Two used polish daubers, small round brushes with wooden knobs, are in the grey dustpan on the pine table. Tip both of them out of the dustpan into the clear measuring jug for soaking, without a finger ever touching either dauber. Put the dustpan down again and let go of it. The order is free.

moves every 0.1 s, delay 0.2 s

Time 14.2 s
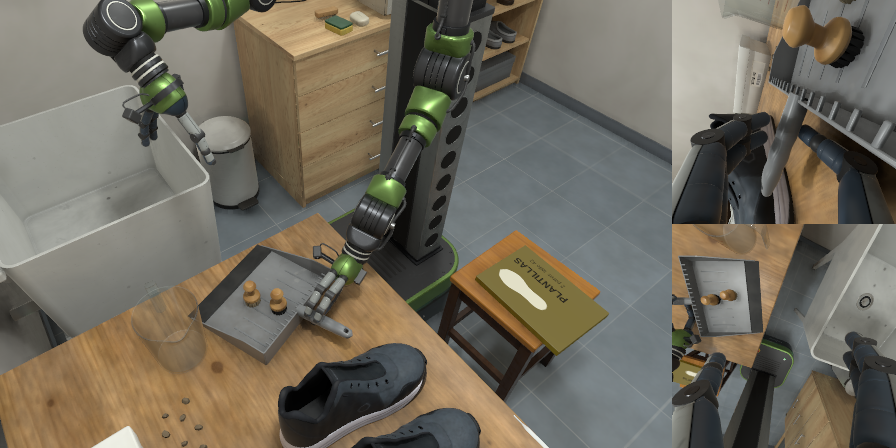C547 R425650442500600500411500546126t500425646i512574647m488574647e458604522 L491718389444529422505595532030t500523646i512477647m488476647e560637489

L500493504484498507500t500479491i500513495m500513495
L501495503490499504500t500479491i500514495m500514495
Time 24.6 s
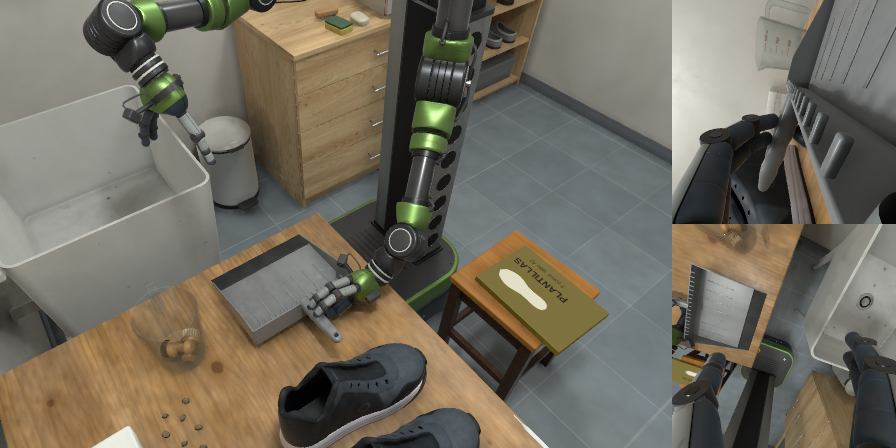C547 R426650442500600500411500546126t500425646i512574647m488574647e458604522 L492715389417502444497600508017t500517644i512486644m488481645e557636479

L500500501504501497500t500494498i500504498m500506498
L501501501508501493500t500501500i500499500m500499500
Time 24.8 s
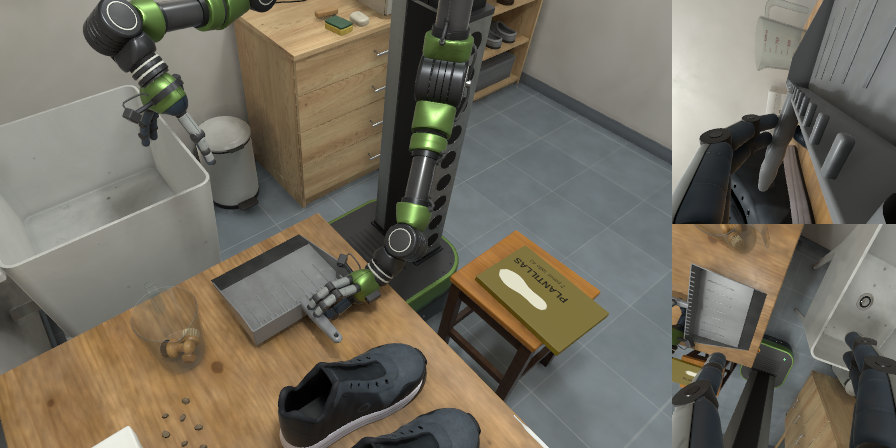C547 R425650442500600500411500546126t500425646i512574647m488574647e458604522 L492715389417502444497600508017t500517644i512486644m488481645e557636479

L501502500511502490500t500502500i500498500m500498500
L502503499514501487500t500502500i500497500m500497500
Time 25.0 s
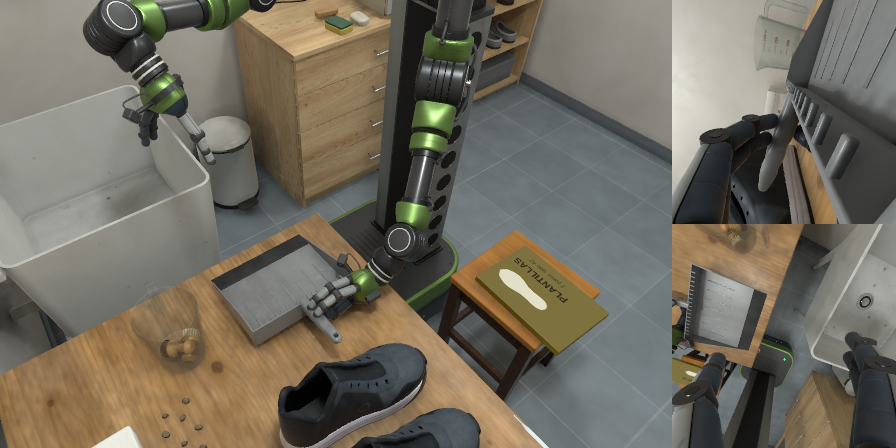C547 R425650442500600500411500546126t500425646i512574647m488574647e458604522 L492715389417504444498600510018t500518644i512486644m488481645e557636479

L502504499515501485500t500503499i500496500m500496500
L503505498516501484500t500509500i500489501m500492500
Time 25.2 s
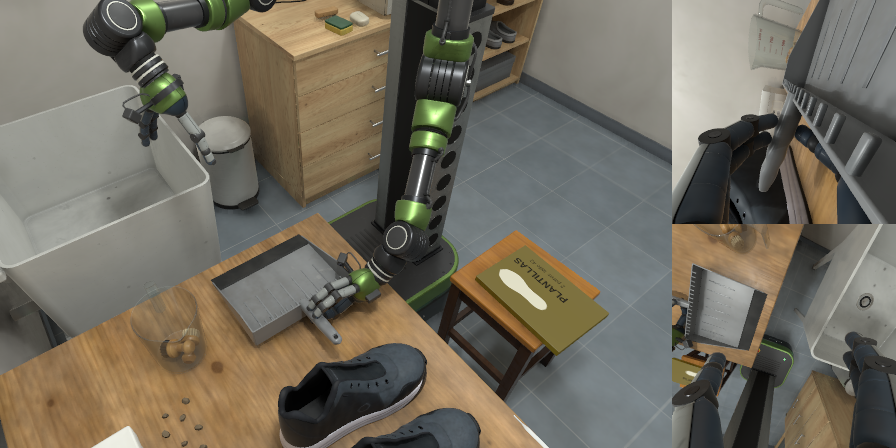C547 R426650442500600500411500546126t500425646i512574647m488574647e458604522 L492716389417511445503599515021t500520644i512485644m488479645e558636480

L504504499515501485500t500510501i500489502m500493501
L509500502511501489500t500509501i500490502
